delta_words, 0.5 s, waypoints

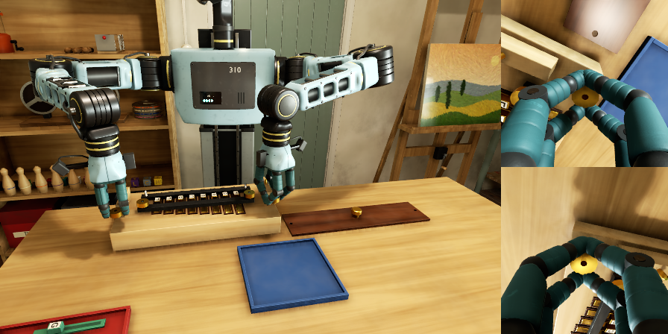R -284 347 558, 0 100 0, -41 0 91, 0, tips 20 -1 129, 19 5 130, -19 2 129, -19 -5 130. L 57 348 624, 0 100 0, 60 0 -80, 0, tips 20 3 129, 19 -3 131, -19 -2 130, -19 4 130. Base. Camera 442, 0 40 92, 100 -1 0

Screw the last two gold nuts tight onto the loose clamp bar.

R right 20 up 15 away 90 ccw 21 open 1t499513493i500478486m500480487r500522487 L left 50 up 15 away 80 ccw 32t499487493i500523485m500523485r500478486 B500500499
